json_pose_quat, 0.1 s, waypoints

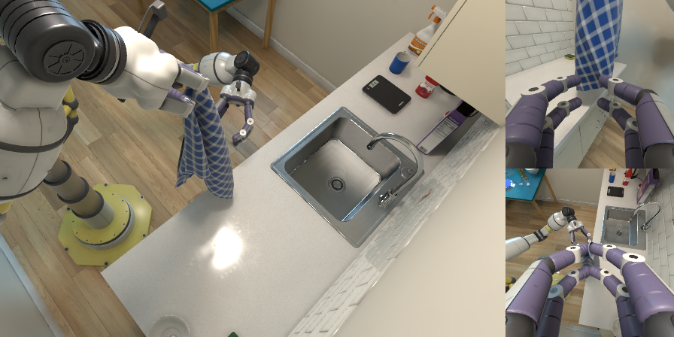R 720 20 1610, 21 58 -79, 94 -34 0, 0, tips 30 -12 235, 29 12 236, -29 9 235, -29 -9 235. L 751 257 1086, 8 -97 -24, -100 -8 0, 37, tips 29 31 235, 29 -31 235, -29 -31 235, -29 31 235. Camera 961 -421 2160, -6 47 -88, 96 28 8
{"right": {"position": [0.720, 0.020, 1.610], "rotation": [0.188, -0.775, -0.541, -0.268], "gripper": 0.000, "thumb": [0.030, -0.012, 0.235], "index": [0.029, 0.012, 0.236], "middle": [-0.029, 0.009, 0.235], "ring": [-0.029, -0.009, 0.235]}, "left": {"position": [0.751, 0.257, 1.086], "rotation": [0.417, 0.578, -0.533, 0.456], "gripper": 0.037, "thumb": [0.029, 0.031, 0.235], "index": [0.029, -0.031, 0.235], "middle": [-0.029, -0.031, 0.235], "ring": [-0.029, 0.031, 0.235]}}

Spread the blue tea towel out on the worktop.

{"right": {"position": [0.729, 0.019, 1.610], "rotation": [0.177, -0.794, -0.509, -0.283], "thumb": [0.030, 0.028, 0.212], "index": [0.029, -0.045, 0.199], "middle": [-0.029, -0.045, 0.199], "ring": [-0.029, 0.044, 0.199]}, "left": {"position": [0.746, 0.252, 1.086], "rotation": [0.406, 0.591, -0.520, 0.464], "index": [0.029, -0.032, 0.235]}}
